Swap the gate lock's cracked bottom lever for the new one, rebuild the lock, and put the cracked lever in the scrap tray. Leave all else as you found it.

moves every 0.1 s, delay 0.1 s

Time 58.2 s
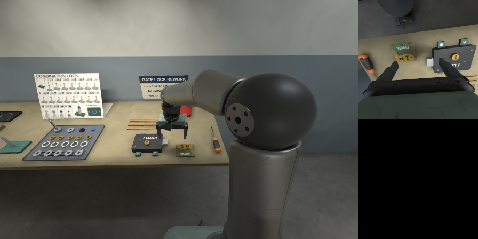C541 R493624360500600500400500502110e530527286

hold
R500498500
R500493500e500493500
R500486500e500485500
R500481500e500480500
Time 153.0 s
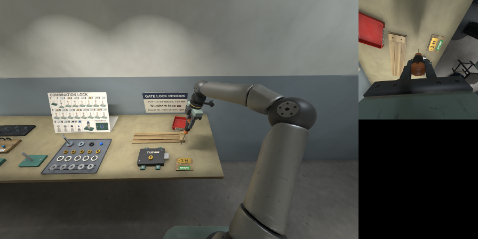C541 R521633390474596497513500401031e578554315

R549504496500548506500e519478458
R546504494502548506500e511476457
R540504493503548505500
R534503492503548504500
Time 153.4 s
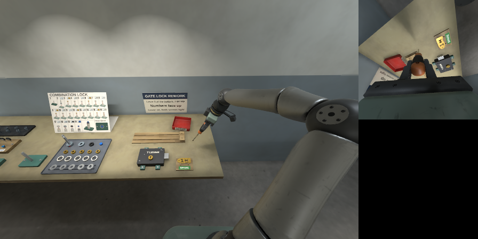C541 R541635387471593521443500418031e582543296

R529504494504548504500
R524505497505547503500
R517508500505542502500
R511509502504537501500
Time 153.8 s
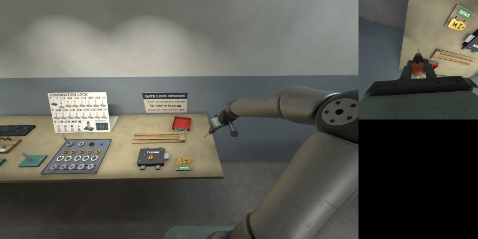C541 R551637386487591540405500468031e571534288

R507515503503527500500
R503524502502514500500
R501530501501506500500
R500529501
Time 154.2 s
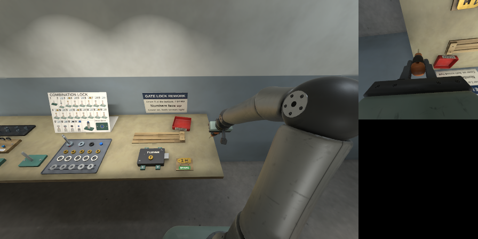C541 R554645386501589546400500501031e557531292

R499520500
hold
hold
hold
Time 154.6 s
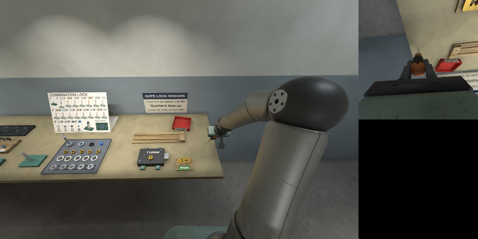C541 R554652387501589546400500502031e555534298

R500501498500500500506
R499508490499500500500
R499516481498500500500
R499524474496500500506
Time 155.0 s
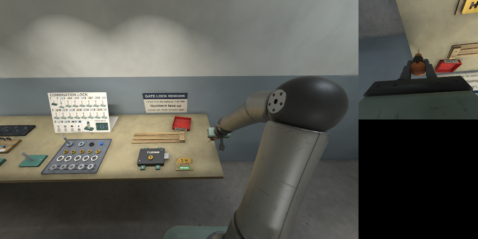C541 R554654384501589546400500502032e555533298

R499527474495500500500
R499529475495500500500
R500530478495500500500
R500532482496500500500
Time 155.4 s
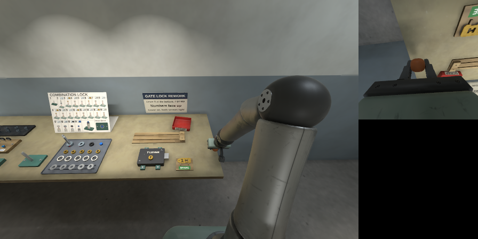C541 R554666373501591541400500502032e552535301

R499532485496500500500
R499529488496500500500
R500525492497500500500
R500522495497500500500
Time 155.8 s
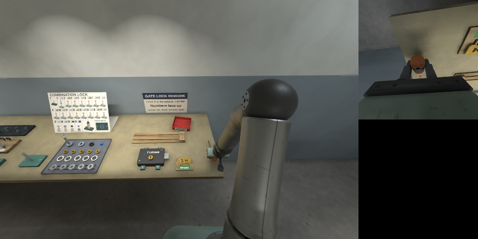C541 R554680367501593536400500502032e548541312

R500519496
R500511498
R500504499499500500516
hold
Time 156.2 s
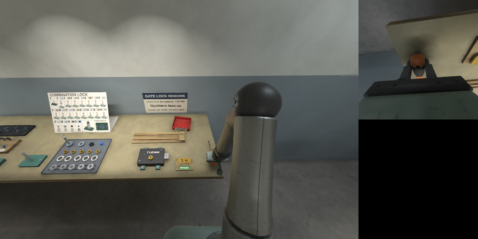C541 R554685365501594535400500502033e547545316

hold
hold
hold
hold
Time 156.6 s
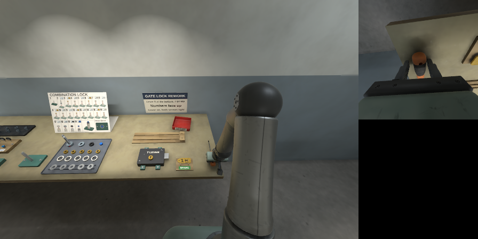C541 R554686365501594534400500502048e547545317

R500488496
R498475492500501500500
R488466494499508500500
R477466500497517501500
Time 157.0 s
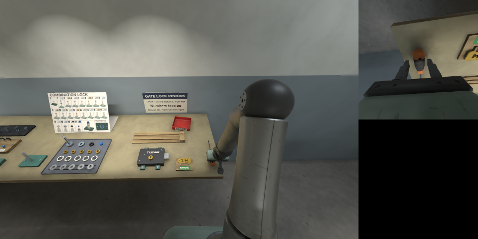C541 R553678363502594534400500504048e548541311

R466477506495524501500e464489485
R461490508494528501500
R455497511494532502497
R448499512494537503500
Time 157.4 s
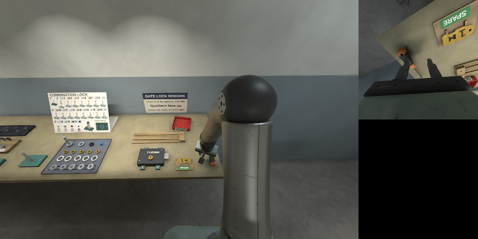C541 R535670367512597522412500547045e528537305

R443500512494540504500
R440501513495541506500
R441501513496541507497
R440501513497540507500
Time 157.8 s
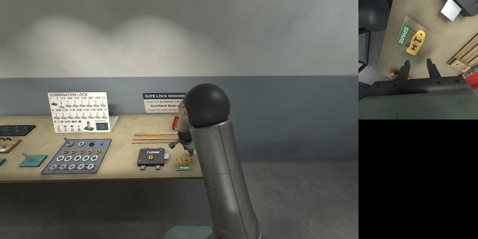C541 R512670372513599508449500586042e515542309

R439500513498540507500
R441501514500540508500
R447503513501536507500
R460506510501527505500
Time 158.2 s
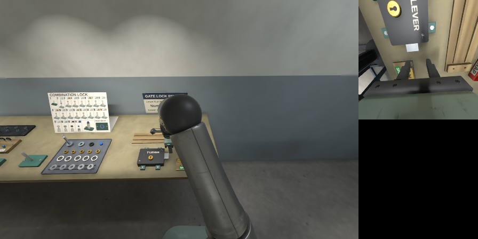C541 R484670378504600499513500599042e499552313

R474507507501518504500
R489504504
R498501501
R501500500500500500500
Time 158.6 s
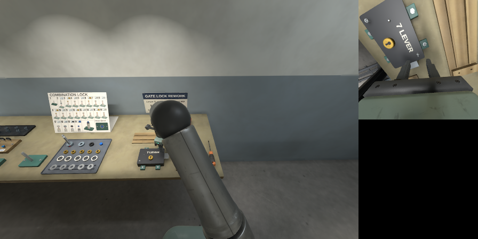C541 R476672380500600500529500596042e496555314

R501500500
hold
hold
R494503502500498500496
R487506503500497500500
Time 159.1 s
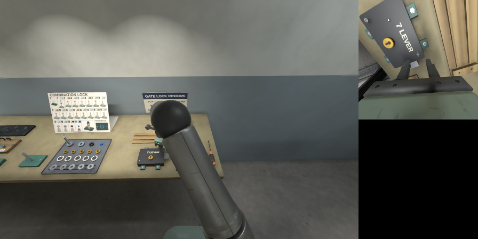C541 R477672380500600500529500596042e496555314

R485507503500497500496
R488505503
R494503502500499500496
R497502501
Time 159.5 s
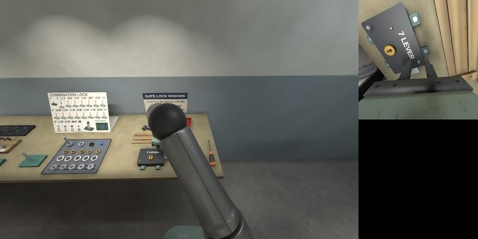C541 R471675381500600500526500597034e493559315

R500504500500500501496
R500508500
R500508500500500500496
R500506500
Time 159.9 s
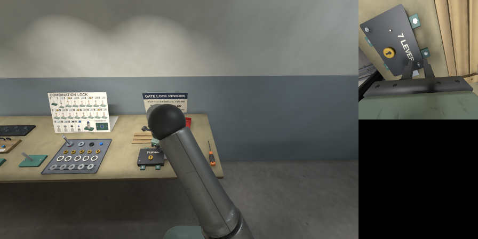C541 R471677382499600500525500597026e493560316

R500503500500500500496
hold
R500500500
R500500500501500500496
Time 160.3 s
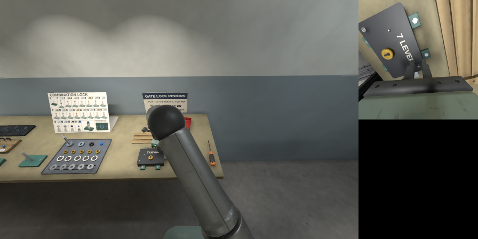C541 R471679382500600500525500597018e493561317

hold
R500500500500499500496
hold
R500500500500500500497
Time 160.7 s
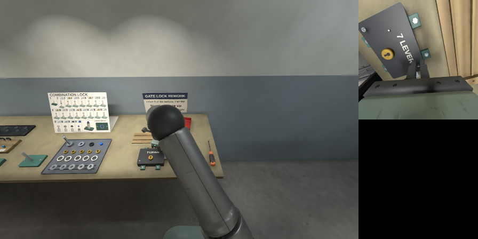C541 R471679382500600500524500597010e493561317

hold
hold
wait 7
R500499500
R500495500
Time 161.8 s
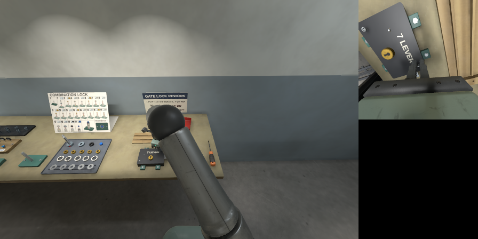C541 R471679382500600500525500597008e493561317

R500491500
R500489500
R500490500e505495498
R500493500
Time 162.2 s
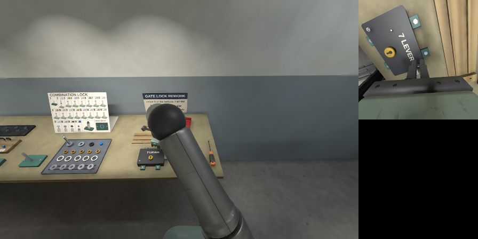C541 R471675382500600500525500597008e493559315

hold
hold
hold
R516501504
R533501508
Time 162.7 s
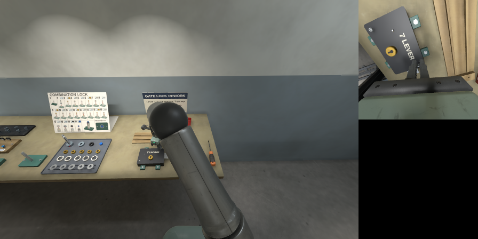C541 R471673382500600500525500597008e494558315

R544501512
R545503512
R539510510
R530519507
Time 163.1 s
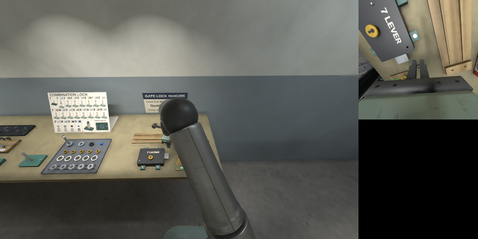C541 R488674386500600500525500597008e502556319

R519524505
R511524503
R505517502
R501509501
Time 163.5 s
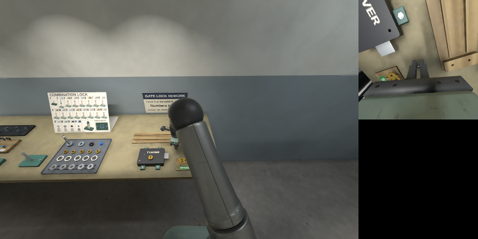C541 R498685388500600500525500597008e506562325

R500505500
R500505500
R500503500
R500501500
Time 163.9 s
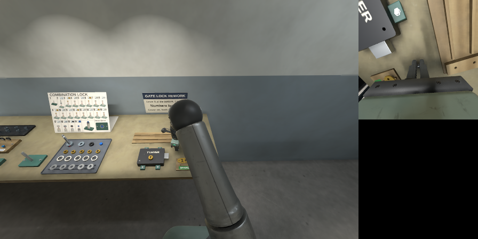C541 R498687389500600500525500597008e506563326

hold
hold
R500501500500500500514
hold
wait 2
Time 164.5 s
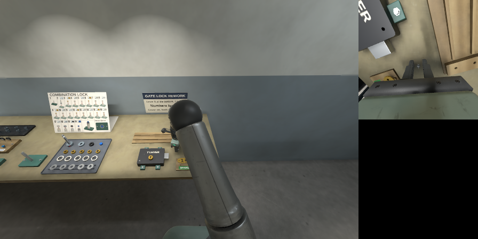C541 R498687389500600500525500597022e506563326

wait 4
R500487500
R499472499
R492463496500501500500
R482462491499503500500
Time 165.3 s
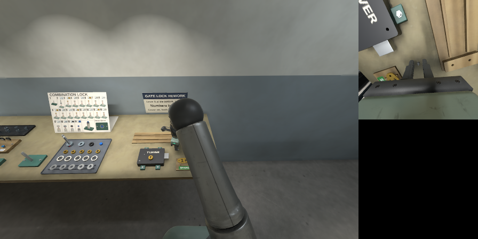C541 R497679388500600500525500597022e506557322

R467471484499504500500
R456483478500505499500
R449493475500506499500
R448498474500506500500
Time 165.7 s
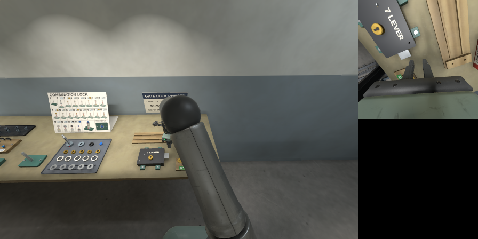C541 R484668382500600500530500595022e500552314

R448500475500506500500
R447501474500507500500
R448501474500507500500
R451502476500506500500
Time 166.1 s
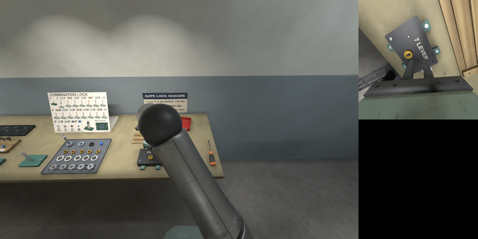C541 R461668371500600500540500592022e489553305

R460505481500504500500
R472507487500503500500
R486505493
hold
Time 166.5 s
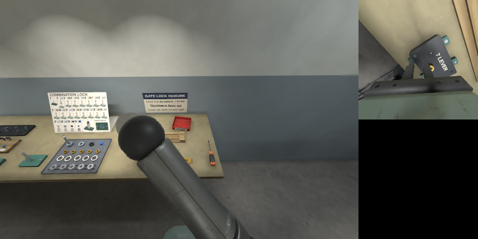C541 R443670362501600500546499589022e479557300

hold
hold
hold
R500510500
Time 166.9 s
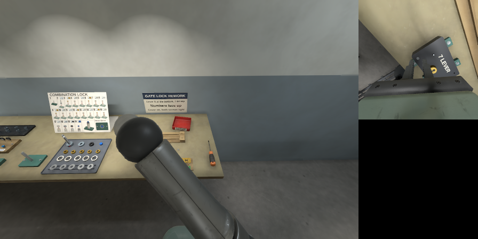C541 R442670362501600500546500589022e479557300

R499519499
R499519499
R500513500
R501507501
